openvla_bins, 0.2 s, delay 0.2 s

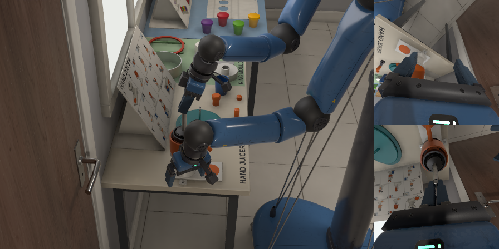R -10 -52 1565, -35 72 60, -7 62 -78, 10. L -5 148 1479, -15 54 83, -90 27 -34, 92. Base. Camera 1984, 1 -78 -63

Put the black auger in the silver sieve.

128 131 130 128 128 128 0 128 128 128 128 128 128 248 128 128 128
